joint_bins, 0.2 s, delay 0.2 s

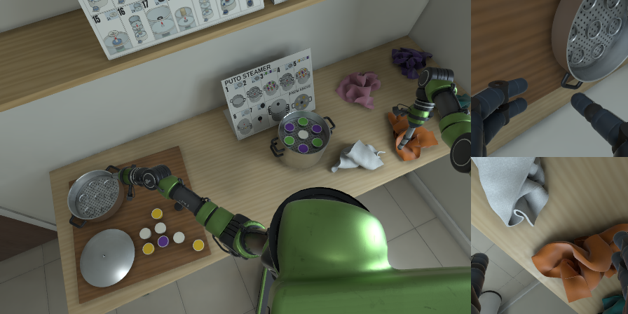R joints -4 58 21 3 -115 4, 695 -172 181, 7 1 -100, 100 0 7, 126, tips 0 -75 146, 12 74 147, -12 74 147. L joints 67 16 76 -46 -32 -117, 290 845 147, 14 51 -85, -19 85 49, 45, tips 0 31 145, 12 -31 147, -12 -31 147. Torso joints 733. Base. Camera 13 306 1131, 41 13 -90, 21 -98 -5

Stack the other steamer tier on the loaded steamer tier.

128 128 128 128 128 128 255 128 128 128 128 128 128 128 128 128 132 137 105 110 138 144 91 128 128 128 128 128 128 128 128 128 128 128 128 128
